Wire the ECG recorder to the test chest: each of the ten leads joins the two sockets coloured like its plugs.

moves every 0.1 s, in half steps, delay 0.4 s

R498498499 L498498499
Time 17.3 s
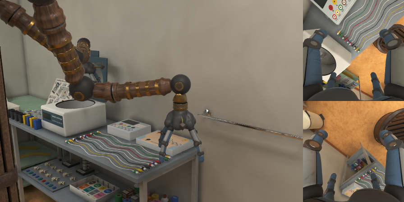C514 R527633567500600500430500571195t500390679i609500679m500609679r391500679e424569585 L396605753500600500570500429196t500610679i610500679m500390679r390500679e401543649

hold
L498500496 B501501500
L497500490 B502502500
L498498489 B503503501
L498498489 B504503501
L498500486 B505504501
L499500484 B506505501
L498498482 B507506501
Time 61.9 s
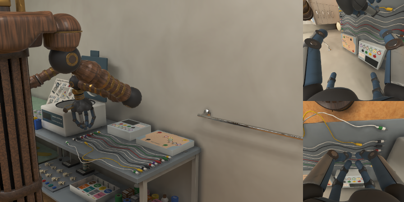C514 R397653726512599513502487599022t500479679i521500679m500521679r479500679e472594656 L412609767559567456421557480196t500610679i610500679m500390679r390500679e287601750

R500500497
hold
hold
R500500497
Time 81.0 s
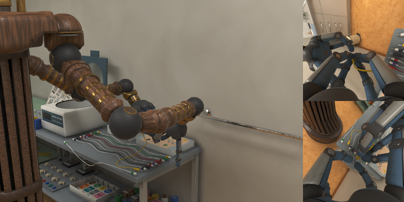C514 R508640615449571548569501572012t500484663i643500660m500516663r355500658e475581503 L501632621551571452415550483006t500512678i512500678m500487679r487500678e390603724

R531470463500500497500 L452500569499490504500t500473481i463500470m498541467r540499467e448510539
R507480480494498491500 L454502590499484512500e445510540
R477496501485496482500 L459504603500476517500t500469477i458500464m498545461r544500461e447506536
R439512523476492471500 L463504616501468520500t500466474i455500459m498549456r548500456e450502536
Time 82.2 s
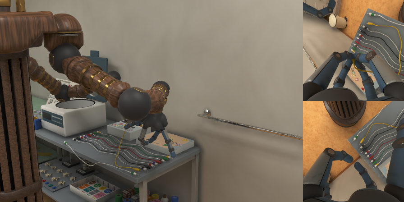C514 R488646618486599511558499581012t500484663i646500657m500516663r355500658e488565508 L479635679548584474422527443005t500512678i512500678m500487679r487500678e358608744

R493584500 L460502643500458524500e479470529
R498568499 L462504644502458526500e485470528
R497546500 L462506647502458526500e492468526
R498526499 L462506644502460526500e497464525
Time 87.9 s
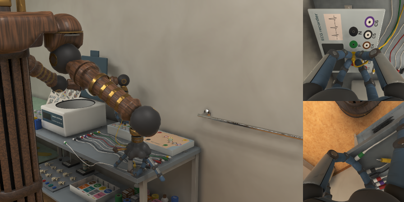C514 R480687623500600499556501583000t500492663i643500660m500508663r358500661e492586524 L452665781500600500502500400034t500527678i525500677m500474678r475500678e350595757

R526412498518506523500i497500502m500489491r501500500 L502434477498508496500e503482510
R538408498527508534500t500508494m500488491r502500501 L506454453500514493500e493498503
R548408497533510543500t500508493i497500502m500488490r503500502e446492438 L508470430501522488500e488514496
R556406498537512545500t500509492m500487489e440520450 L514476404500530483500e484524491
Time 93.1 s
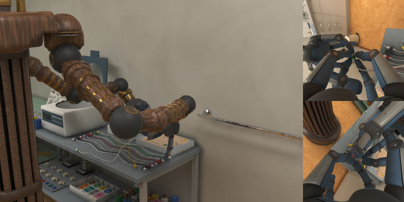C514 R499639623449571549569500572000t500493663i616500677m500508663r384500677e476581503 L494631628551571452415550483017t500518679i519500679m500481680r481500679e381608728

Lt500484490i478500485m500522485r523500485
Lt500470480i460499468m500539468r540500467
Lt500463471i450499453m500549453r550500452
Lt500464472i451500454m500548454r549501453
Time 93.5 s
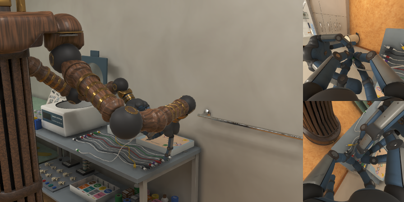C514 R499639623449570549569500572000t500493663i616500677m500508663r384500677e476581503 L494631628551571452415550483010t500515679i514501679m500486679r486500680e381608728

hold
Li452501455
Rt500514487m500479481
Rt500505496m500492494
Rt500499500m500501500
Rt500498500
Rt500498500m500502500
Rt500497500m500503500
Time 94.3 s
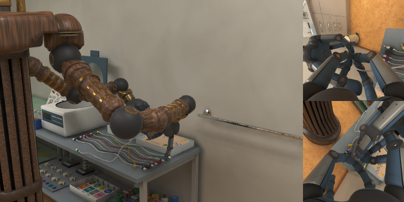C514 R499638623449571549569500572000t500492663i616500677m501508663r384500677e476581503 L494632628551571452415550483006t500513678i512500678m500488678r487499678e381608728

Rt500494500i505500497m500507500r494500498
Rt500494500i516500491r485500492
Ri517500490r483500490
Ri516500490r484500490
Ri513500491r486500491 Lr549503454
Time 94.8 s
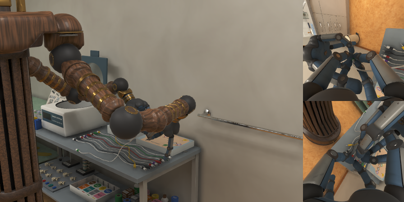C514 R499639623449571549569500572004t500488663i617500676m501512663r383500676e476581503 L494631628551571452415550483006t500513678i512500678m500488678r487499678e381608728

Ri510500493r489500492
R498498499i508500493r493500494
R498500499i507500494r496500496
R501502496i508500493
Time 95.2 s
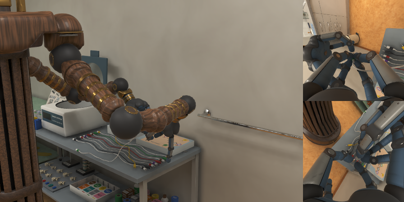C514 R499639623449571549569500572012t500484663i637500664m501516663r362500664e476581503 L494631628551571452415550483006t500513678i512500678m500488678r487499678e381608728

R506506492i509500492
R513506485i508500493 L493500503
R522496476i505500496 L482498515
R529482469i500500501 L469498530
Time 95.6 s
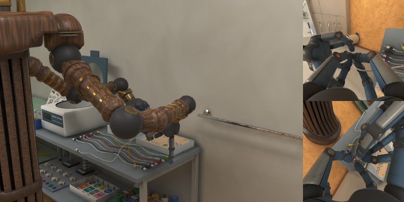C514 R500639623449571549569500572012t500484663i642500661m501516663r355500658e476581503 L494631628551571452415550483006t500513678i512500678m500488678r487499678e381608728

R535472464i497500503 L456500552500494503500
R535470464500498500500i497500503e512474496 L448500574500488507500e443512533
R522472483502496497500 L452502593499478512500e440506536
R503478510506490492500 L457504609499470519500e443504533
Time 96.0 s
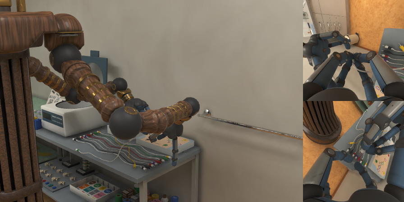C514 R505639618449570549569500572012t500484663i649500654m501516663r355500658e475580503 L491632631552571452415550483006t500513678i512500678m500488678r487499678e377609730

R475480549514482488500 L457506624500464524500e448500529
R455476581520474482500 L457506634499458526500r549504453e451496531
R444472605523466477500 L458506639500456527500e457492531
R437468614526462474500 L457506641500456527500i452500454m500548454r549501453e460488528
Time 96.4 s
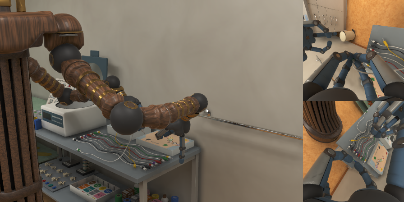C514 R510633614449571549567497575012t500484663i647500657m501516663r354500658e477576502 L481632651552575459415543469006t500513678i512500678m500488678r487499678e363612737

R436468619528462474500 L458506639500456527500e466484527
R437470614528464474500 L458506639500456527500e472480529
R444474597525470478500 L458506639500454527500e478476528
R456478577520476482500 L460506640500454527500e480474528
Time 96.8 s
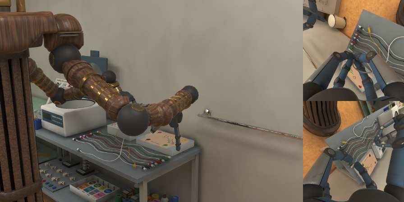C514 R499627636448571548544474586012t500484663i646500657m501516663r354500658e484581511 L472634681548584475423527443006t500513678i512500678m500488678r487499678e351612743

R472486546512484489500 L458506639500456527500e486472527
R485492521508494496500 L458506639502456528500e492468529
R494496505 L459506642502454528500e498464528
L460506640500454527500e500464527
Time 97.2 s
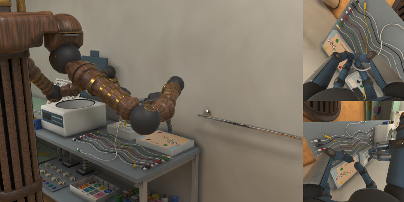C514 R488622657449571548516453587012t500484663i646500657m501516663r354500658e493585525 L463636712537592488442512419005t500513678i512500678m500488678r487498678e343608748

L460504640500456527500e506462526
R497498500 L460508636499458526500e509456529
L466514618501462523500e506440536
L472522595503470517500e506450529
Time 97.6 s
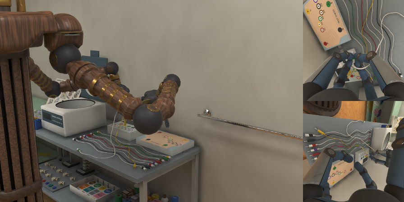C514 R486621660449571549513450586012t500484663i646500657m501516663r354500658e493586526 L453639743520598497470503405005t500513678i512500678m500488678r487498678e341602754

L481536562502480511500e506482509
L489552534501488506500e506508495
L494558513e505518489
L495552504e502518490
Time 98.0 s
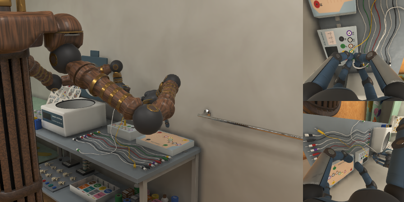C514 R486621660449570549513450586012t500484663i646500657m501516663r354500658e493586526 L446642768503600499497499400005t500513678i512500678m500488678r487498678e341592761

L497536500
L497518500
L498506499
hold
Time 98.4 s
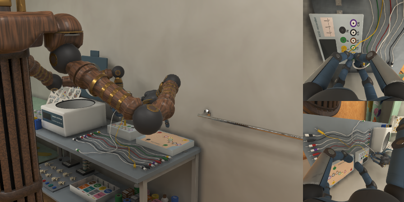C514 R486621660449570549513450586012t500484663i646500657m501516663r354500658e493586526 L444654773500600499503499400005t500513678i512500678m500488678r487498678e341595759

hold
hold
hold
hold
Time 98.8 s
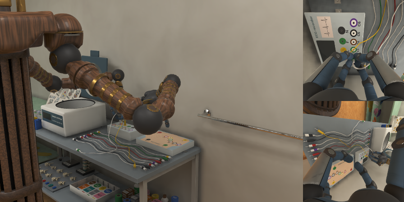C514 R486621660449570549513450586012t500484663i646500657m501516663r354500658e493586526 L444657773500600499502499400005t500513678i512500678m500488678r487498678e341596758

hold
hold
L497502498
L497506498
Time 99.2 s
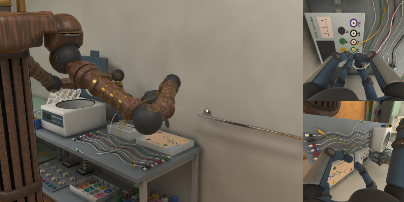C514 R486621660449570549513450586012t500484663i646500657m501516663r354500658e493586526 L444657773501600500502499400005t500513678i512500678m500488678r487498678e341596758

L498512499
L498516499
L498520499
L497522500
L497524500
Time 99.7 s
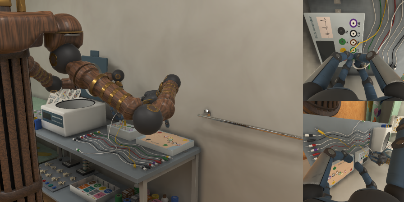C514 R486621660449570549513450586012t500484663i646500657m501516663r354500658e493586526 L444658773501600500502499400005t500513678i512500678m500488678r487498678e341597758

L496524499
L496522499
L496526499
L497528500e507502497
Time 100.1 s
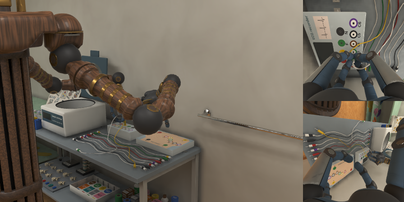C514 R486621660449570549513450586012t500484663i646500657m501516663r354500658e493586526 L445663773500600499502499400005t500513678i512500678m500488678r487498678e341599756

L497530500
L496530499
L496530499
hold
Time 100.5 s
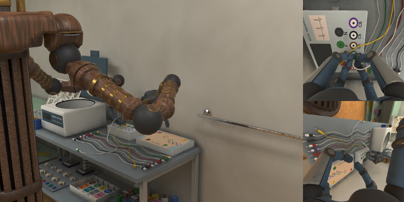C514 R486621660449570549513450586012t500484663i646500657m501516663r354500658e493586526 L445666773501600500502500400005t500512678i512500678m500488678r487498678e341600756

hold
L496520499t500468475i456500460m500544460r545502460
L496512499t500483488i474500480m500526480r527502480
L496506499t500501499i499500497m500501497r502502497
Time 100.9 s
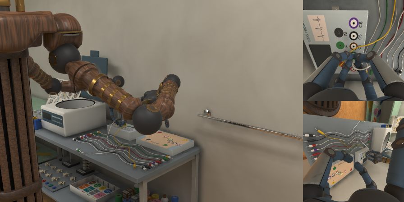C514 R486621660449570549513450586012t500484663i646500657m501516663r354500658e493586527 L445667773501600500502500400005t500513678i512500678m500488678r487498678e341600755

L496500499t500508501i508500501m500492501r492502501
Lt500508502i509500502m500491502r491501501
Lt500507502i509500503m500491503r491501502
L496494499t500502501i507500502m500496501r497500501
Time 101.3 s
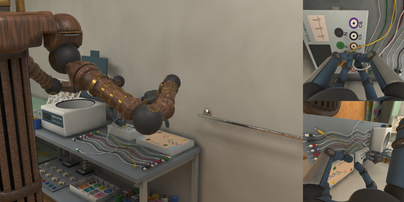C514 R486621660449570549513450586012t500484663i646500657m501516663r354500658e494586527 L445667773501600500502500400007t500513677i513500677m500488677r487499678e341600756

L496488499m500499500
L497472500t500499500m500501500
L498450499i499500500m500501500r501500500
L497426500e508466520
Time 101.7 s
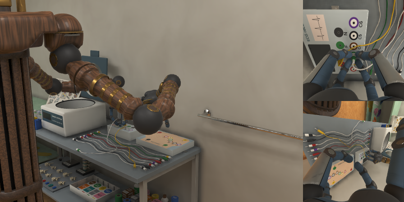C514 R486621660449570549513450586012t500484663i646500657m501516663r354500658e493586526 L445667773501600499502499400024t500522679i521500679m500478679r478500679e341600756

L497412500i497499500e510458524
L497416500i498500500e512464521
L497430498e514472515
L497454500i499500499
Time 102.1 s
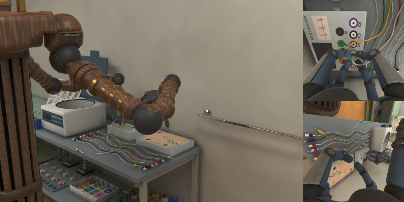C514 R486621660449570549513450586012t500484663i646500657m501516663r354500658e493586526 L445659772501600500502500400023t500521679i524500680m500479679r479500679e341596758

L497478500
L497494500
hold
hold
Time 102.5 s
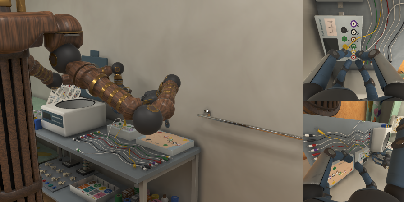C514 R486621660449570549513450586012t500484663i646500657m501516663r354500658e493586526 L444642773501600500502500400023t500521679i522500680m500479679r479500679e341590761

Ri499500500
Rt500488508i495500504m499511508r505500504
Rt500460519i484500512m499540519r516500512
Rt500430519i473500517m500572518r527500518
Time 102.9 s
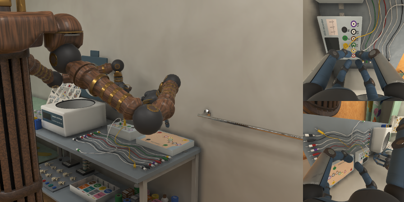C514 R486621660449570549513450586012t500484663i646500657m501516663r354500658e493586526 L444641773501600500502499400023t500521679i521500679m500479679r479500679e342590762

Rt500426506i470500517m500576507r529500517
Rt500448496i479500510m500555496r521500510
hold
hold
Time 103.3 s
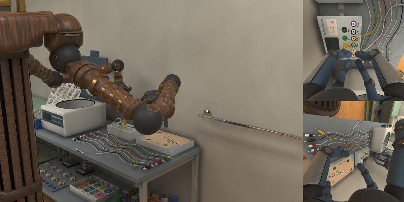C514 R486621660449570549513450586092t500443683i631500669m500554682r369500669e493586526 L444641773500600500502499400023t500521679i521500679m500479679r479500679e342590762

hold
Li501500501r499500500
Rm500501500 Lt500512504i517500506m500487504r483500506
Lt500541508i560500509m500459508r440500508
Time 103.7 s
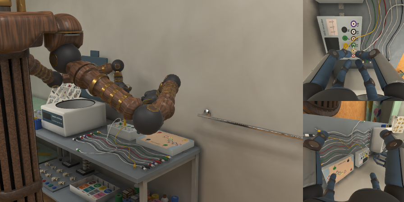C514 R486621660449570549513450586195t500391679i610500679m500608679r390500679e493586526 L444641773500600500502499400023t500521679i521500679m500479679r479500679e342590762

Lt500568504i590500497m500430504r410500497
Lt500566497i595500479m500427496r406500479
Lt500548491m500450491
Li530500483m500476493
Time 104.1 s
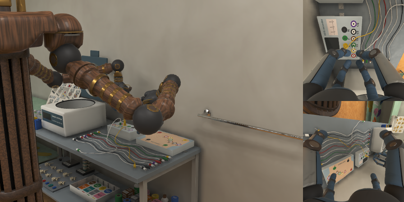C514 R486621660449570549513450586195t500391679i610500679m500610679r390500679e493586526 L444641773500600500502499400054t500538685i542500686m500464684r457500686e342590762

Li510500492r484500489
Li508500493r488500490
Ri499500500m500499500r501500500 Lt500498500i509500492
Rt500506500i493500500m500493500r506500500 L496498499t500486500m500506500
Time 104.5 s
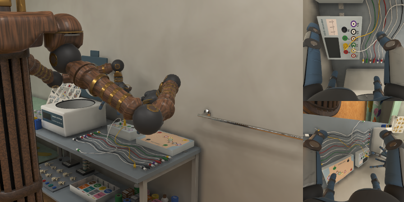C514 R486621660449570549513450586195t500391679i610500679m500610679r390500679e493586526 L444641773500600500502499400196t500609680i635500667m500393680r366500667e342590762

Rt500512500i488500500m500488500r512500500 L495498497m500511500
Rt500511500i489500500m500488500r512500500 L488498489500504500500t500490500i502500499m500511500e494492505
Rt500508500i489500500m500488500r511500500 L478500482500508500500t500494500m500510500e482480515
Rt500505500i489500500m500488500r511500500 L468502473500512500500t500495500m500510500e471486514
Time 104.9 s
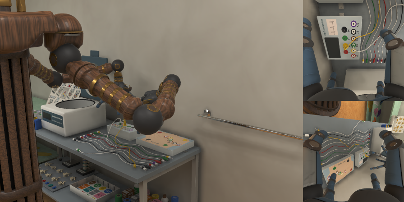C514 R486621660449570549513450586190t500395679i605500679m500605679r395500679e493586526 L444641773501600500502500400187t500601679i645500658m500395679r355500658e342590762

Rt500505500i489500500m500488500r511500500 L457504460500516500500t500495499m500510499e463496508
Rt500506500i489500500m500488500r511500500 L449504452500520500500t500494500m500510500e455486512
Rt500507500i489500500m500488500r512500500 L444504448500522500500t500493500m500511500e451488510
Rt500508500i489500500m500488500r512500500 L441506444497522500500t500493500m500512500e454504502
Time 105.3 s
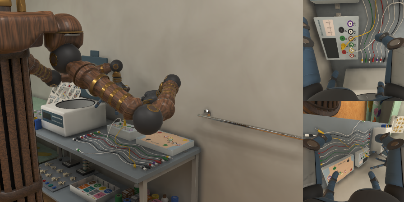C514 R486621660449570549513450586166t500405679i592500679m500591679r408500679e493586526 L441642769500600500497500400166t500593679i646500657m500407679r354500657e337588764

Rt500509500i489500500m500488500r512500500 L441506441497522500500t500493500m500511500e456502501
Rt500509500i488500500m500488500r512500500 L441506444499522502500t500493500m500511500e456480511
Rt500509500i488500500m500488500r512500500 L441506444499522502500t500492500m500512500e458476512
Rt500509500i488500500m500488500r512500500 L440506443497522500500t500492500m500512500e457494502
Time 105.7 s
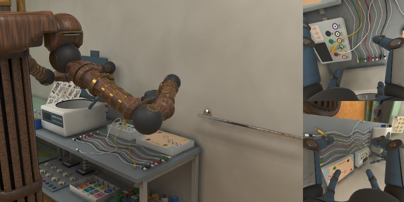C514 R486621660449570549513450586142t500414679i578500679m500576679r423500679e493586526 L429643757501600501481501402144t500585679i646500658m500421679r354500657e325587765

Rt500509500i488500500m500488500r512500500 L440506443497524500500t500492500m500512500e460506494
Rt500511500i488500500m500488500r512500500 L441506441499524502500t500491500m500512500e463508494
Rt500512500i488500500m500488500r512500500 L443506443499522502500t500489500m500512500e466506493
Rt500512500i487500500m500488500r512500500 L441506444499522502500t500488500m500513499e463504494
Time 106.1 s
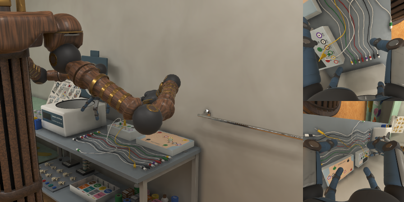C514 R486621660449570549513450586116t500426679i564500679m500561679r437500679e493586526 L417644745501600501465501407121t500575679i646500658m500435679r354500657e315584766

Rt500513500i487500500m500488500r513500500 L441506444499522502500t500488500m500513494e466502493
Rt500513500i487500500m500488500r513500500 L443506443499522502500t500488500m500512490e467502494
Rt500513500i487500500m500489500r512500500 L443506443499522502500t500488500m500511487
Rt500513500i494500500m500494500r506500500 L441506444499522502500t500488495m500512490
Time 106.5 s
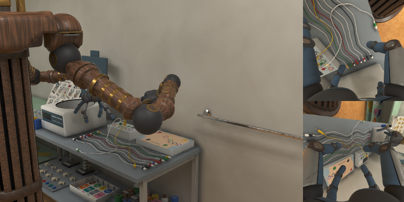C514 R486621660449570549513450586087t500440679i549500679m500547679r452500679e493586526 L404646732501600501448501414093t500562679i646500658m500450679r354500657e305585765

Rt500513499i495500499m500496499r504500499 L443506445499522502500t500488490m500511494
Rt500504498i493500497m500493497r507500497 L449516452499520502500t500489487m500510497
Rt500511494i479500491m500480491r521500491 L457530460499516502500t500489489m500510499
Rt500504501i500500501m500501501r500500501 L469550471497512500500t500490494m500512500
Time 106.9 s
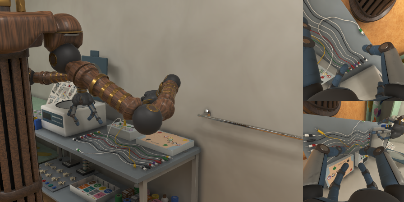C514 R486621660449570549513450586057t500457679i535500679m500534679r466500679e493586526 L392647720501600501435501424061t500546678i646500658m500466665r354500657e297586763

Rt500508498i492500496m500492496r508500496 L479568481497508500500t500493498m500505500e485514487
Rt500517493i480500489m500481489r519500489 L488578489500504500500t500495499m500506499
Rt500498501i506500502m500506502r494500502 L495582497t500496500e487538474
Rt500492505i515500507m500515507r485500507 L498574499t500496500e487542469
